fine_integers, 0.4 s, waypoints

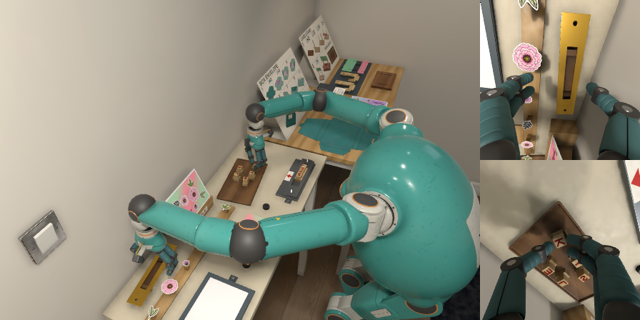R 555 -85 44, 1 0 -100, -90 44 0, 19, tips 0 -18 145, 12 18 146, -12 18 146. L 581 500 76, 3 1 -100, 98 18 4, 82, tips 0 50 145, 12 -49 147, -12 -49 147. Base. Camera 23 935 976, 40 -67 -62, -87 -49 -3
55512,-8460,4356,-16602,26585,2,1878,0,-1810,14520,1151,1788,14625,-1152,1769,14638,58087,50044,7560,20005,23963,483,8162,0,5013,14524,1152,-4859,14696,-1151,-4859,14696,0,0,0

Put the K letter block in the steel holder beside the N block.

55545,-8444,3777,-16602,26580,-8,1063,0,-1400,14504,1151,1389,14607,-1152,1274,14696,58089,50047,7566,20005,23962,483,8207,0,5105,14525,1152,-4839,14644,-1151,-4839,14644,-1,15,1
